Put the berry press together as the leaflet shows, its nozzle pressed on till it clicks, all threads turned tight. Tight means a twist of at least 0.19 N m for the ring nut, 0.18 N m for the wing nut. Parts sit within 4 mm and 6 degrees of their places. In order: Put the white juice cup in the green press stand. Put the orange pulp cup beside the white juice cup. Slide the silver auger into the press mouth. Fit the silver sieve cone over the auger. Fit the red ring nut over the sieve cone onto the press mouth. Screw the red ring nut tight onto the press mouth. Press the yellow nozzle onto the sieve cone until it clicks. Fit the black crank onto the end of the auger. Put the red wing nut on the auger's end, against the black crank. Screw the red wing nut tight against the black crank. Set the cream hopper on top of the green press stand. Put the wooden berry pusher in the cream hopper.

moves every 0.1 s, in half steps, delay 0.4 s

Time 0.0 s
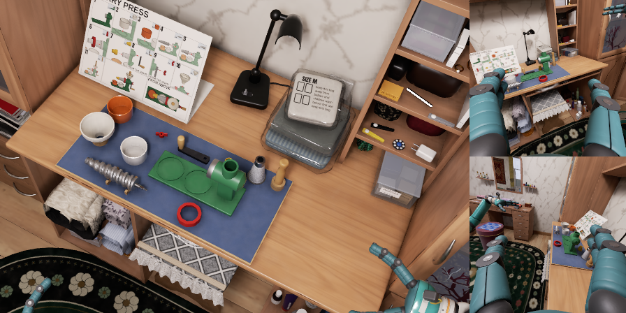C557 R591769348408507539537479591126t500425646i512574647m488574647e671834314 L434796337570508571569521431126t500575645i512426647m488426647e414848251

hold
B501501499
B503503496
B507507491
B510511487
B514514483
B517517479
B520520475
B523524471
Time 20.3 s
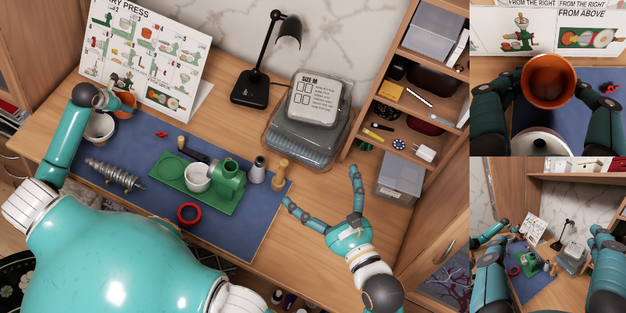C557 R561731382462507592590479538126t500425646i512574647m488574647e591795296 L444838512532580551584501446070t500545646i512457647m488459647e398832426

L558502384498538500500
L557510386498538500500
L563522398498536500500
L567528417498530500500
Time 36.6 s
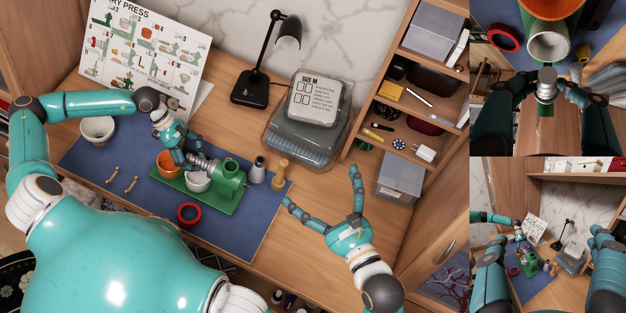C557 R561731382462507592590479538126t500425646i512574647m488574647e591795296 L500826455560574469545500589026t500522645i512481646m488476646e391786459

L472478514t500504500i500493500m500498500
L464466520500500502500t500504500i500494500m500499500
L465456527497496505500
L495442538494486519500
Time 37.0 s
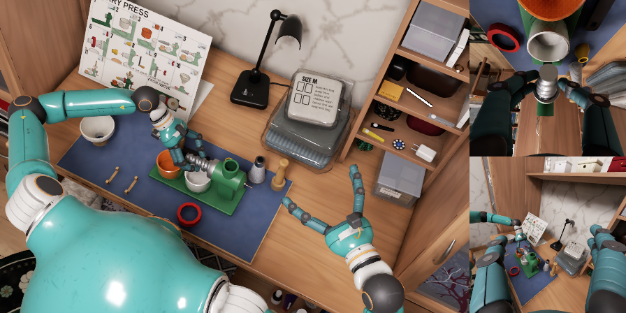C557 R562731382462507592590479538126t500425646i512574647m488574647e591795296 L498824456560574470545500589040t500529646i512473647m488470646e390785459

L535438545490474533500t500501500
L579456541491468537500
L605480535495464538500
L615500525500462537500
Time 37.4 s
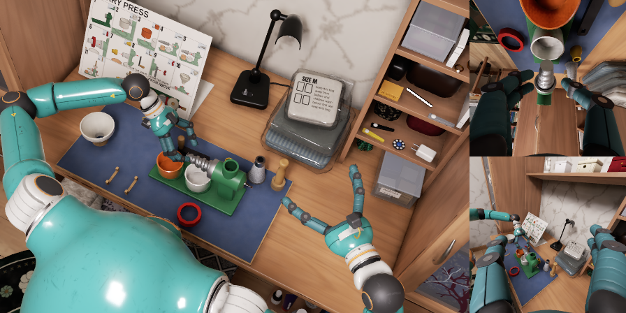C557 R561731382462507592590479538126t500425646i512574647m488574647e591795296 L493816462557577471541504591043t500530646i512470647m488470646e388778459

L619512517504460536500
L619524501506460534500
L614532486511460533500
L599538470514464530500
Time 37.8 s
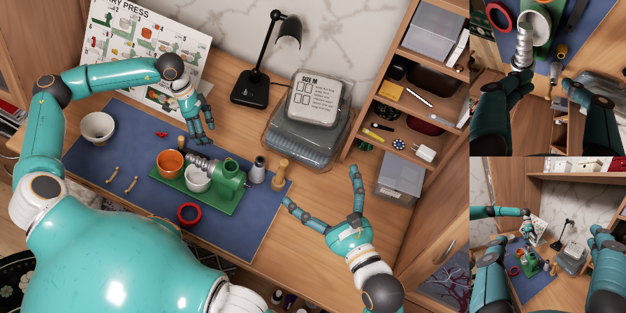C557 R562731382463507592590479538126t500425646i512574647m488574647e591795296 L512810470541589480513516598043t500531646i512470647m488470646e417770466

L583540462516468526500
L558534464514476520500
L535522473509484512500
L515512487505492505500
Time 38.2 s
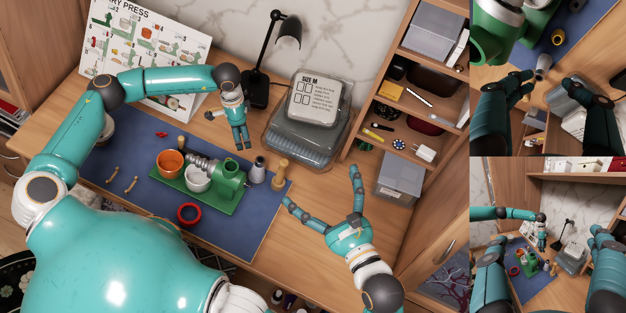C557 R562731382463507592590479538126t500425646i512574647m488574647e591795296 L535816468521598494482510598044t500531646i512470647m488470646e450764460

hold
hold
hold
L504518501500500502500
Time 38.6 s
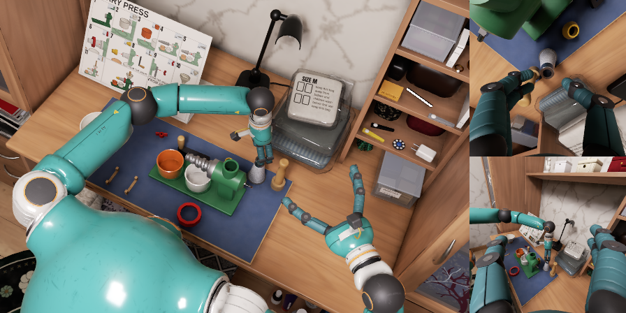C557 R562731382462507592590479538126t500425646i512574647m488574647e591795296 L544822462511599504469500595044t500531646i512470647m488470646e464764452

L505538503
L505548503
L505546503t500496500i500504500m500504500
L504536501t500495500i500505500m500505500
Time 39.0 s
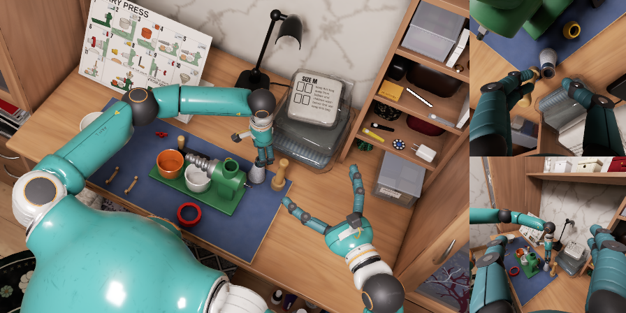C557 R561731382462507592590479538126t500425646i512574647m488574647e591795296 L544824462510599504469500595044t500531646i512470647m488470646e464764452

L502524500t500495500i500505500
L502512500t500495500i500505500m500505500
Lt500495500i500505500m500505500
Lt500495500i500505500
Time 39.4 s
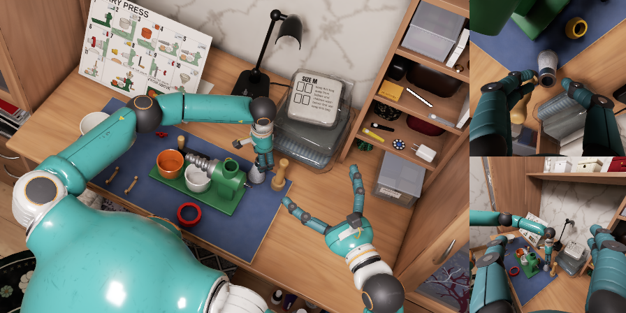C557 R561731382462507592590479538126t500425646i512574647m488574647e591795296 L545833463510599504469500595037t500527645i512473647m488474646e466769450

Lt500495500i500505500m500505500
Lt500495500i500505500m500505500
Lt500500499i500502500
Lt500499500m500501500
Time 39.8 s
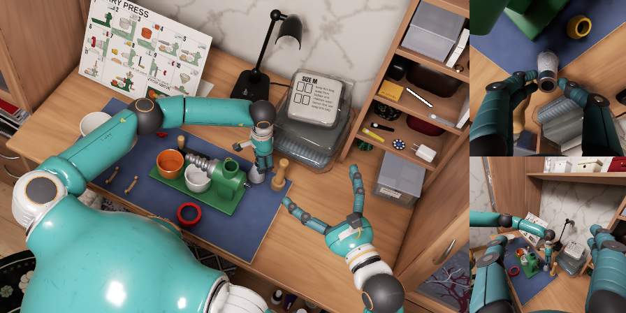C557 R561731382462507592590479538126t500425646i512574647m488574647e591795296 L546834463510599504469500595027t500523646i512478647m488478646e466770450

Lt500487495i500510497m500508497
L498496500t500475489i500518493m500516493
L498480501498498500500t500468483i500525489m500523490
L495462503495494497500t500470484
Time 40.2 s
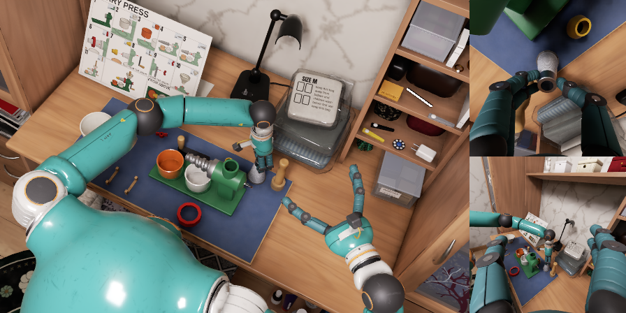C557 R561731382462507592590479538126t500425646i512574647m488574647e591795296 L546834463510599504469500595024t500522646i512480647m488481647e466770450

L483452510482482490500t500471485
L468452521467468484500i500526488
L449454535456456479500
L437458543448450476500
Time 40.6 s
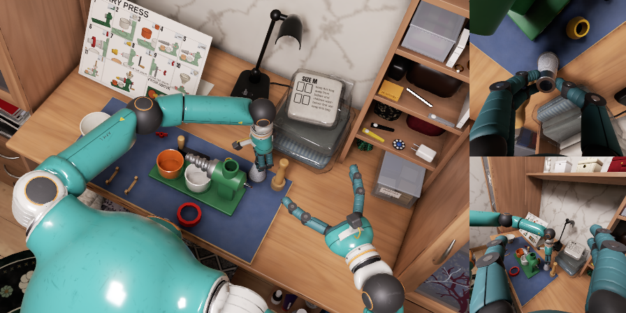C557 R562731382462507592590479538126t500425646i512574647m488574647e591795296 L545830463511599502467502594019t500518644i512481647m488482646e465768451

L423466548444448477500
L413476549441446480500
L402488549441444482500
L396498548440444484500
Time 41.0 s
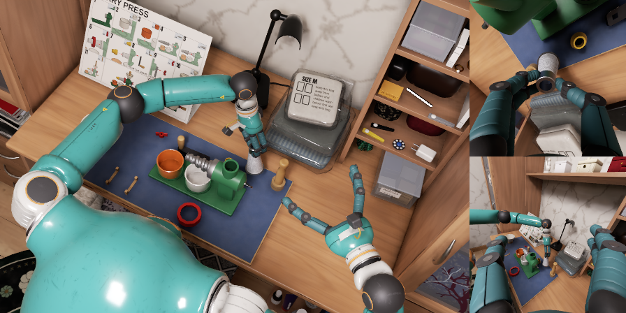C557 R562731382462507592590479538126t500425646i512574647m488574647e591795296 L536820469528594479444534575019t500518644i512481647m488482646e448770460

L391504544437444487500
L388506540435444489500
L379510534432446490500
L373514524430450490500
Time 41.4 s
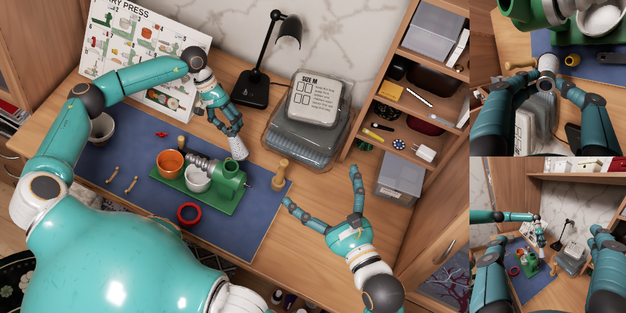C557 R561731382462507592590479538126t500425646i512574647m488574647e591795296 L516817479553574459429566526019t500518644i512481647m488482646e422780464

L373520505426456491500
L379526480424462491500
L403534451426472491500
L428538430432480492500
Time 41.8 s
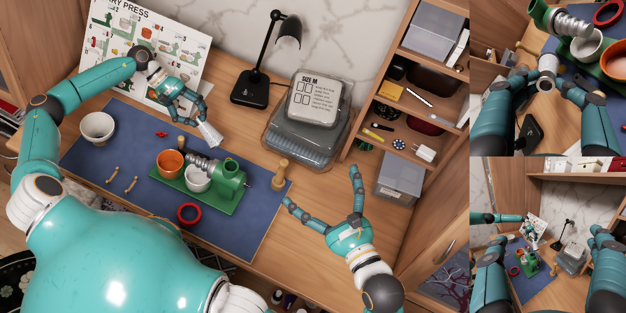C557 R561731382462507592590479538126t500425646i512574647m488574647e591795296 L491818486576547455436568463019t500518644i512481647m488482646e395789459

L456532434448486496500
L474520453467492499500
L489510475484498498500
hold
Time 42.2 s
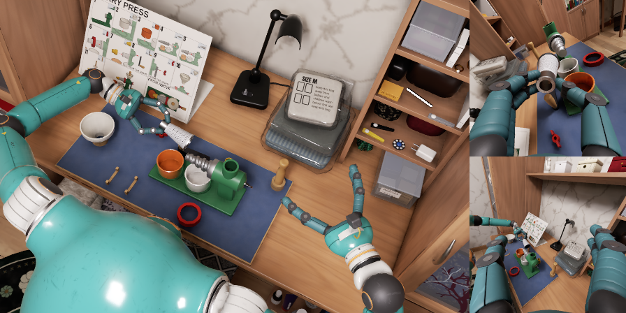C557 R561731382462507592590479538126t500425646i512574647m488574647e591795296 L470824477588518456453539421019t500518644i512481647m488482646e374797446

hold
Lt500472486m500523490
hold
hold
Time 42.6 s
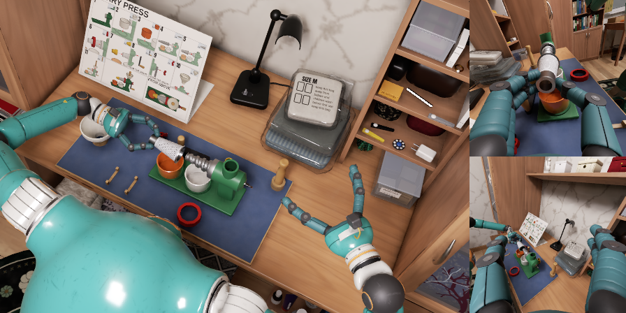C557 R561731382462507592590479538126t500425646i512574647m488574647e591795296 L467826471590511458456526414019t500518644i512481647m488482646e369798441

L516502491497498493500
L533504481493496488500
L545504474493496488500
L551502473
L558500470499498496500
L558498470e520522501
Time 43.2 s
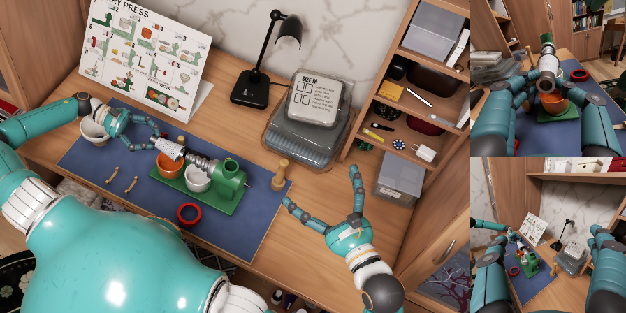C557 R561731382462507592590479538126t500425646i512574647m488574647e591795296 L469827470590508458458526413019t500518644i512481647m488483646e370801440

L547500474500500500500e518518500
L535500483e514512503
L526500487
L519500488
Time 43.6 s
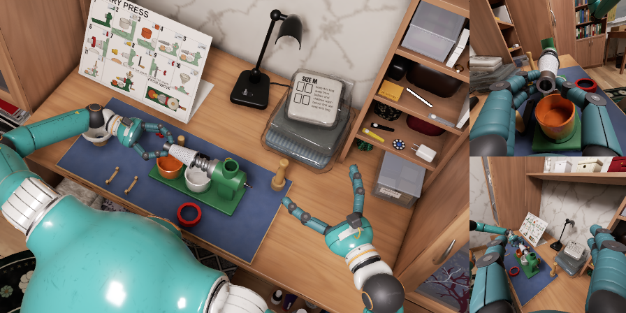C557 R561731382462507592590479538126t500425646i512574647m488574647e591795296 L482827463591502460461526412019t500518644i512481647m488483646e374806440

L512496494
Lt500479491i500521491m500517493
L500500500t500493498i500507498m500506499
L498502500t500501500i500499500m500499500
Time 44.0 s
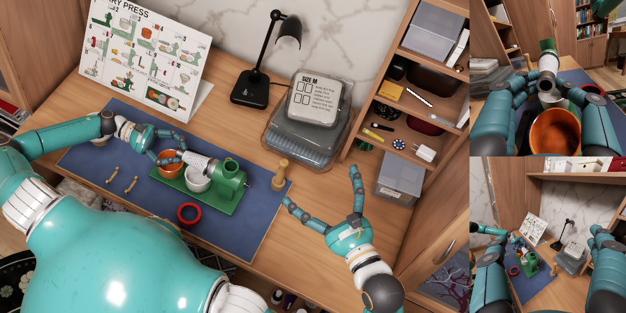C557 R561731382462507592590480538126t500425646i512574647m488574647e591795296 L488827460591502460460526412019t500518644i512481647m488483646e376808441

Lt500502500i500498500m500498500
L500500500t500502500i500497500m500497500
Lt500503500i500496500m500496500
Lt500509500i500491500m500491500
Lt500509500i500493500m500491500
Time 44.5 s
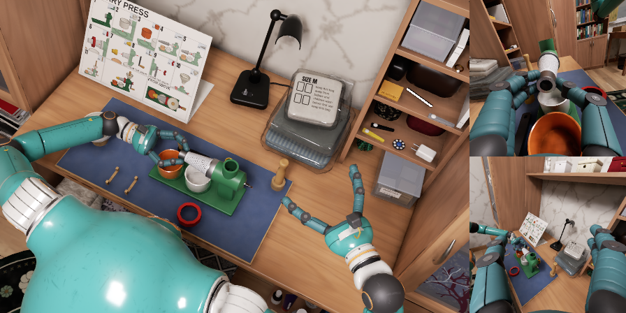C557 R561731382462507592590479538126t500425646i512574647m488574647e591795296 L488827460591502459460526412023t500520645i512480647m488481646e376808440

Lt500506500m500494500
hold
L496500501
L482500508
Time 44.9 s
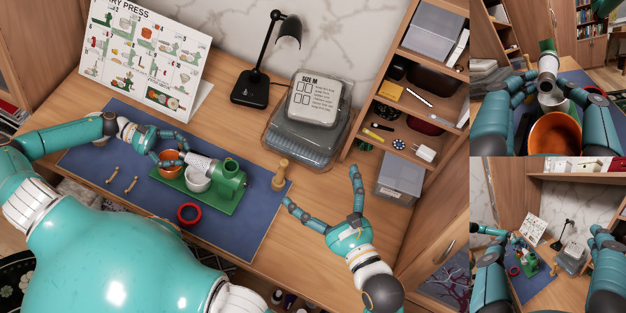C557 R561731382462507592590479538126t500425646i512574647m488574647e591795296 L488827460591502459460526412034t500526645i512474647m488475646e376808441

L466496515498498500500t500505500i500496499m500495500
L468480513491488502500t500513500i500487499m500487500
L481462504482476506500t500517500i500483499m500483500
L502444492471462510500i500486500e439446482
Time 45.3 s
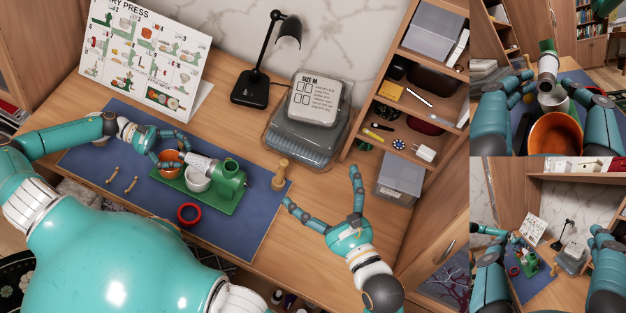C557 R562731382462507592590479538126t500425646i512574647m488574647e591795296 L487827460591502459460526412042t500530645i512471647m488471646e376808440

L518434484464454514500e442420495
L527440482462452522500e457408508
L530454484463454526500i500499500e479414520
L532466487469460528500
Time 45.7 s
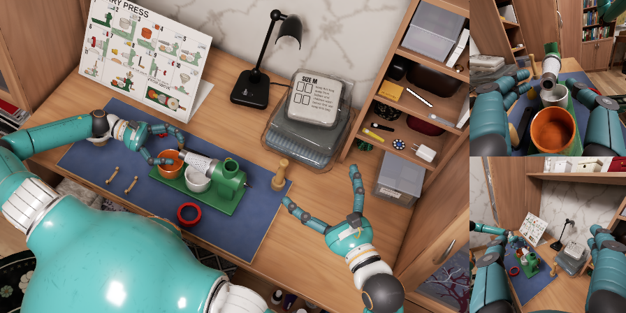C557 R561731382462507592590479538126t500425646i512574647m488574647e591795296 L483821462596502471471516406067t500543645i512458646m488459647e366801437

L531478489473468527500e520440538
L531486491480474526500e532456540
L531492491483480527500e540470540
L531492491485484529500e548474542
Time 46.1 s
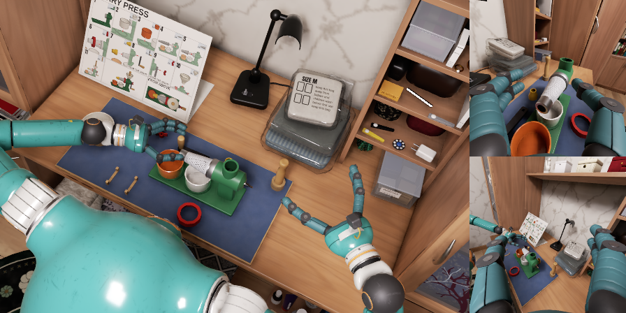C557 R561731382462507592590479538126t500425646i512574647m488574647e591795296 L489810459599515503505488401076t500547645i512454646m488454646e361782441

L530494486486486532500e556484542
L528494478489490537500e566486544
L526494469490496543500e579474549
L515500454490500551500
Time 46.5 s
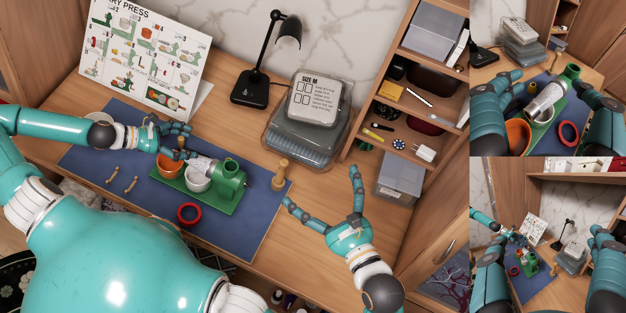C557 R561731382462507592590479538126t500425646i512574647m488574647e591795296 L495807457592535517526477406076t500547645i512453646m488454646e369775450

L504508439493502558500
L492526428492506560500
L486548427492508562500
L486572435490508561500
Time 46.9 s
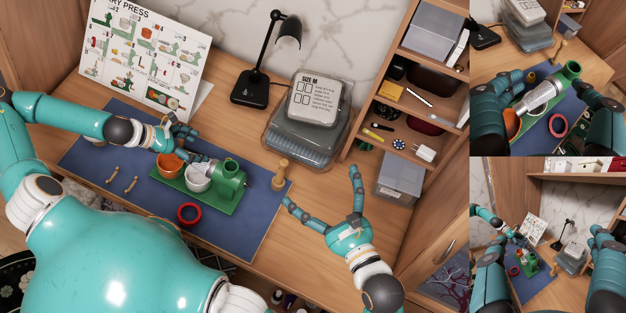C557 R561732382462507592590480538126t500425646i512574647m488574647e591795296 L500807450574565517539480410076t500547645i512453646m488454646e385770459

L490588444488510561500e617514511
L493598457489512557500e607524500
L499594471491514549500
L500572484493512537500
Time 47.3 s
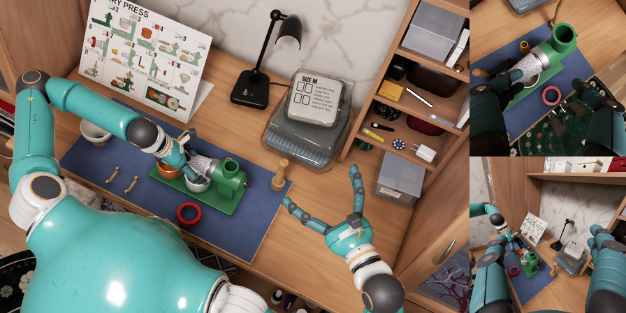C557 R561731382462507592590479538126t500425646i512574647m488574647e591795296 L498815437545589511541491409076t500547645i512453646m488454646e409767466

L498548491495510523500
L499524496497506512500
hold
hold
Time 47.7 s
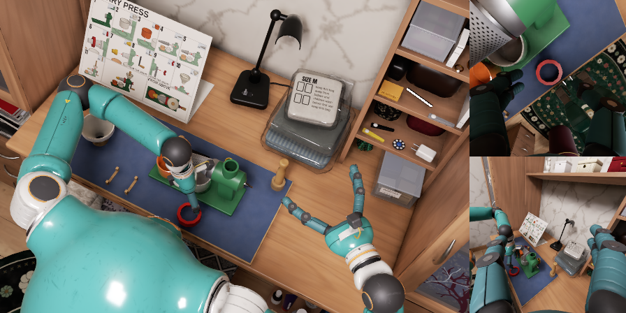C557 R562731382462507592590479538126t500425646i512574647m488574647e591795296 L496837428505600501533500406076t500547645i512453646m488454646e429773465

hold
hold
L500520502
L500540502500498498500
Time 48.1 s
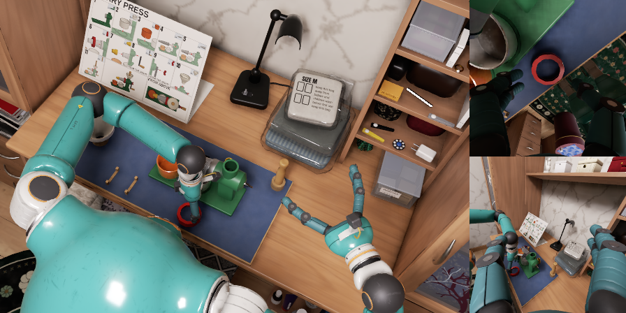C557 R561731382462507592590479538126t500425646i512574647m488574647e591795296 L495840428499600500531500405076t500547645i512453646m488454646e431775464

L500550502
L500546502
L500538500
L500526500t500495500i500504500m500505500
L500514500t500494500i500506500m500506500
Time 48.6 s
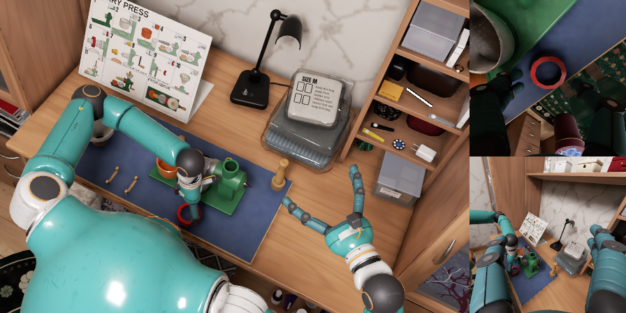C557 R561731382462507592590479538126t500425646i512574647m488574647e591795296 L495846428500600500532500405076t500547645i512453646m488454646e431779464

L500506500i500504500m500504500
Lt500489500i500509500m500508500
Lt500483498i500512499m500512499
Li500512499m500514499
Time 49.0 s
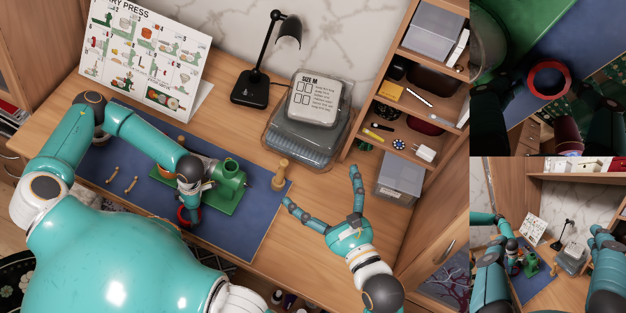C557 R561731382462507592590479538126t500425646i512574647m488574647e591795296 L495853428500600500532500405069t500543645i512457646m488458646e430783463

Lt500482497i500514498m500516498
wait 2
L500482500
L498458501497498497500
L493430503481494492500e460462513
L488410506469492485500
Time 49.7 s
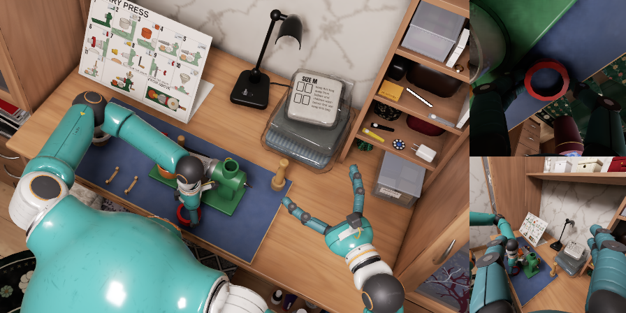C557 R561731382462507592590479538126t500425646i512574647m488574647e591795296 L495853428500600500532500405064t500540645i512460646m488459646e430783463

L482392516458488476500
L473386527453486471500
L467388546455488465500
L465398564461492458500
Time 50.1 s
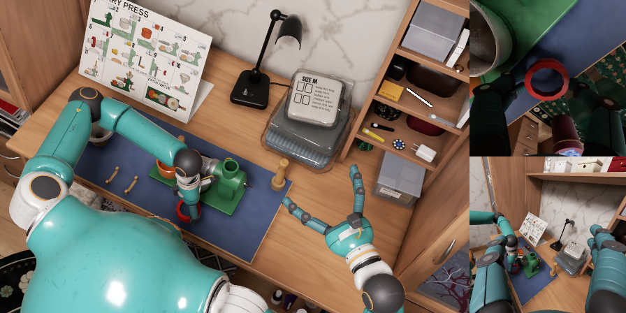C557 R562731382462507592590479538126t500425646i512574647m488574647e591795296 L494842428505600492534490407064t500541645i512460646m488459646e422776465

L461418581467496449500
L458440591474498443500
L457472595482498438500
L460504591486498437500
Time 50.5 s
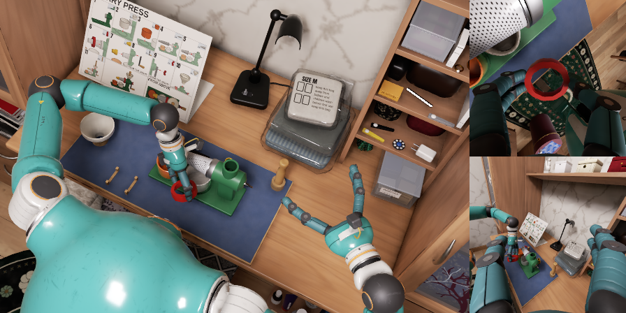C557 R561731382462507592590479538126t500425646i512574647m488574647e591795296 L489818435529588463535454418064t500541645i512460646m488459646e395771463

L467536579490496436500
L480560559494494437500
L493576537496490439500e492608455
L502580517498490446500e509610453
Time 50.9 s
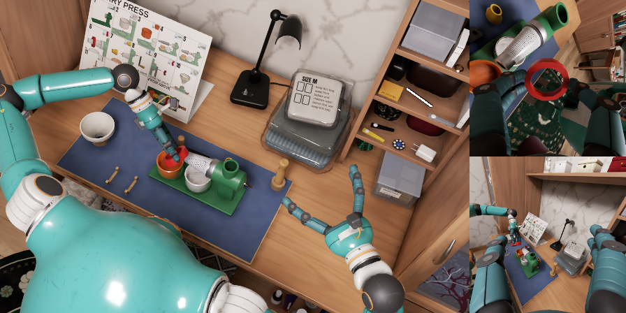C557 R561731382462507592590479538126t500425646i512574647m488574647e591795296 L481807453562561450511431429064t500541645i512460646m488459646e375777453

L507564504499492461500e516596457
L506542499500494473500e521574464
L504522499e513542478
Le506514493
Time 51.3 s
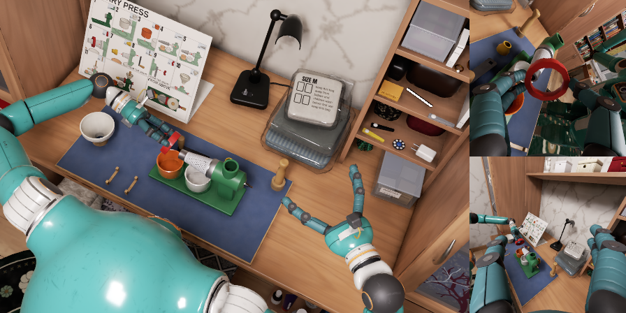C557 R561732382462507592590480538126t500425646i512574647m488574647e591795296 L478819464584525452482429432064t500541645i512460646m488459646e373799444

hold
L500500498500500500500
hold
L502500499
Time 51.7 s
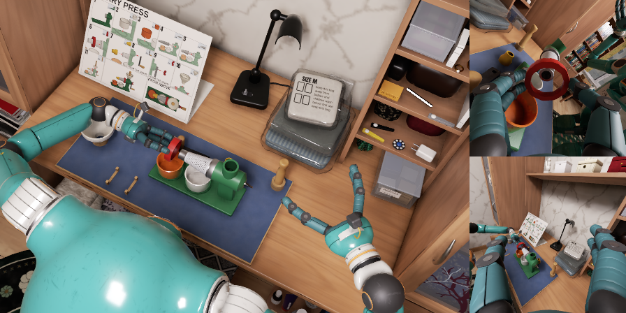C557 R561731382462507592590479538126t500425646i512574647m488574647e591795296 L480826465588511455473432431064t500541645i512460646m488459646e376810439

L518500492500502500500
L539502482
L553500475499502498500
L558500470
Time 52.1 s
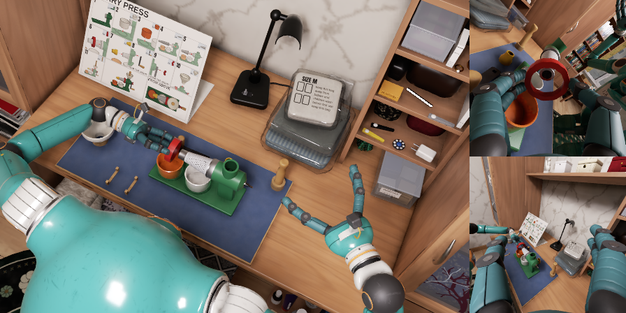C557 R561731382462507592590479538126t500425646i512574647m488574647e591795296 L480826464588511455473432431064t500541645i512460646m488459646e376810439

L560502471497500493500
L556502472496500491500e535524498
L549504474494500490500e532524495
L544502477494500490500e530522493
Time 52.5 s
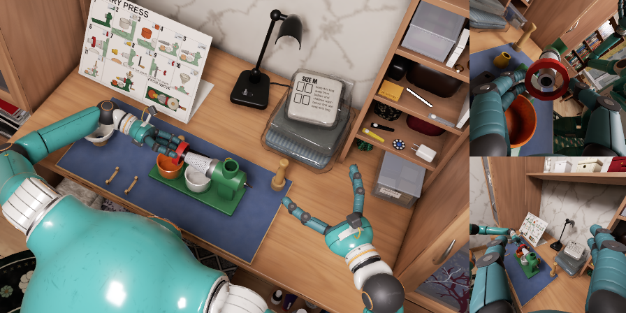C557 R561731382462507592590479538126t500425646i512574647m488574647e591795296 L488826460588510453472432432064t500541645i512460646m488459646e381813440

L533502483
L523500489
L516500491
L514498493505500495500
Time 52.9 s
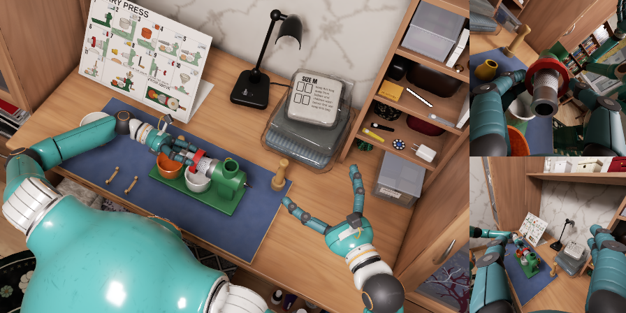C557 R561731382462507592590479538126t500425646i512574647m488574647e591795296 L500827454588503453467432435064t500541645i512460646m488459646e389819439

L509498496533500481500
L502500499565498468500
L500500498590498455500
L500500498602500448500e513526478
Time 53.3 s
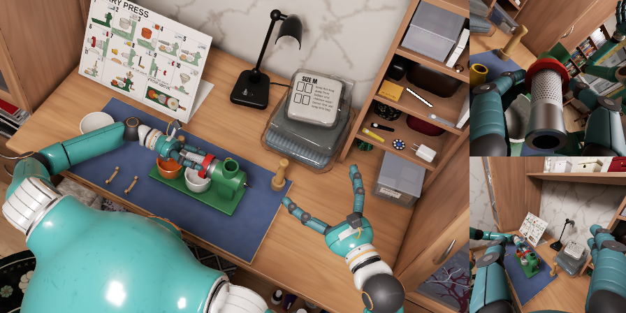C557 R561731382462507592590479538126t500425646i512574647m488574647e591795296 L505826452588500453465433434064t500541645i512460646m488459646e392820438

L502500499607500447500
L502500499607500447500
L500500500607500445500
L502500500609500445500e518520477
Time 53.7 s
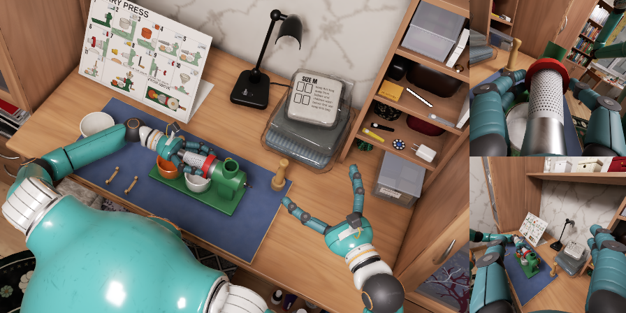C557 R561731382462507592590479538126t500425646i512574647m488574647e591795296 L505826452589501454455483413064t500541645i512460646m488459646e394825434

L502500500609500445500
L500500500607500445500
L500500498607498445500
L500498498607498447500
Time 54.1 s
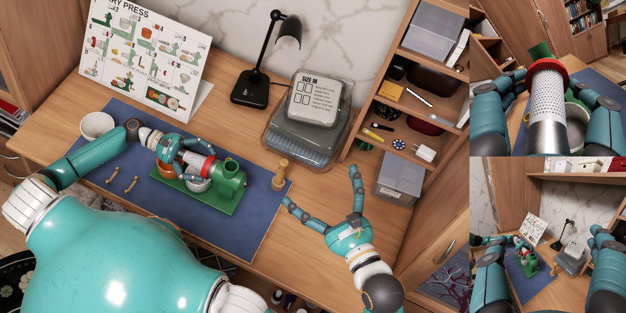C557 R561731382462507592590479538126t500425646i512574647m488574647e591795296 L505827452589501454465565433064t500541645i512460646m488459646e398830429

L500498500598500451500e516512485
L500498500584500458500
L500498498549500474500
L500498498517500490500
